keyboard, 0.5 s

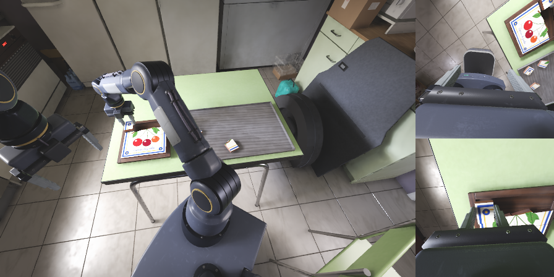R -393 632 529, -1 100 0, 99 1 14, 40. L -319 367 176, 0 100 0, 49 0 87, 110. Base. Head -60 55. Camera 685, 0 82 57, 100 0 0

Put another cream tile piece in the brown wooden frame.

R> f9 s1 x11
